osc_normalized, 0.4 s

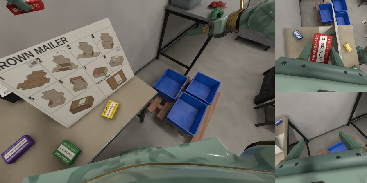R 635 -395 987, 78 34 -53, 40 -92 0, 106. L 630 263 1118, 18 -53 -83, -95 -32 0, 52. Base. Camera 197 -12 1216, 51 -9 -85, -17 -98 0

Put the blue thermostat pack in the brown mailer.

[0.000, 0.000, 0.000, 0.000, 0.000, 0.000, -0.93, 0.000, 0.000, 0.000, 0.000, 0.000, 0.000, 0.11, 0.174, -0.236, 0.312]
